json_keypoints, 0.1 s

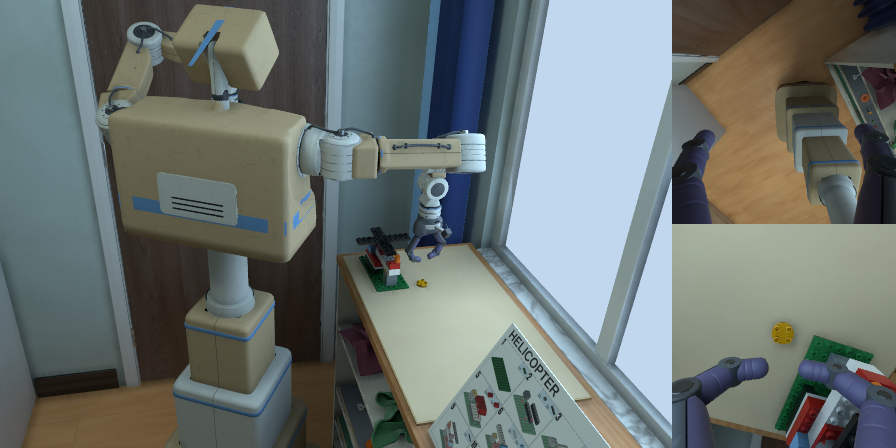R 320 -453 958, -1 0 -100, -74 67 1, 24, tips 0 -21 130, 0 20 131. L 373 166 1182, 0 0 -100, 0 -100 0, 126, tips 0 75 146, 0 -74 147. Base. Camera -1194 -644 1857, 85 25 -46, 30 -95 3
{"right": {"points": [320.3, -453.5, 1078.4, 336.0, -467.8, 958.3, 303.3, -438.0, 958.6], "thumb": [0.0, -21.0, 130.0], "index": [0.0, 19.8, 130.5]}, "left": {"points": [373.3, 165.8, 1302.1, 373.1, 92.9, 1182.0, 373.1, 239.0, 1182.2], "thumb": [0.0, 74.6, 146.0], "index": [0.0, -74.1, 146.5]}, "base": [0.0, 0.0, 0.000]}

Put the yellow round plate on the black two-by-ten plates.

{"right": {"points": [319.3, -455.0, 1046.0, 335.7, -470.6, 926.2, 303.6, -440.4, 925.9], "thumb": [0.0, -21.1, 130.0], "index": [0.0, 19.8, 130.1]}, "left": {"points": [374.3, 166.2, 1301.7, 373.9, 93.3, 1181.7, 373.9, 239.4, 1181.8]}}
